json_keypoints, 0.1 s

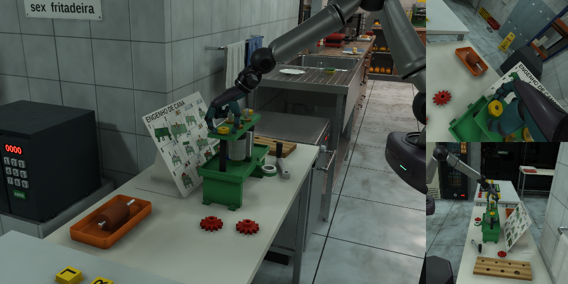R 629 -104 992, -2 1 -100, 100 -7 -2, 46, tips 15 16 124, 23 77 126, 6 76 125, -10 40 66, -21 39 59. Base. Camera 612 1075 1380, 4 -94 -34, -100 -5 1
{"arm": {"points": [631.7, -105.1, 1112.0, 596.5, -101.6, 992.8, 661.8, -106.3, 991.3], "thumb": [14.8, 16.2, 124.1], "index": [23.1, 77.2, 125.6], "middle": [6.3, 76.3, 125.2], "ring": [-10.0, 40.3, 65.8], "little": [-21.0, 39.0, 59.3]}, "base": [0.0, 0.0, 0.000]}

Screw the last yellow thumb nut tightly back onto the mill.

{"arm": {"points": [631.5, -107.0, 1112.9, 599.3, -117.5, 993.1, 659.5, -91.4, 992.7], "thumb": [14.7, 16.4, 124.2], "index": [23.5, 77.4, 125.8], "middle": [6.5, 78.2, 125.8], "ring": [-10.0, 40.6, 65.6], "little": [-20.6, 39.0, 59.5]}, "base": [-0.2, -0.1, 0.000]}
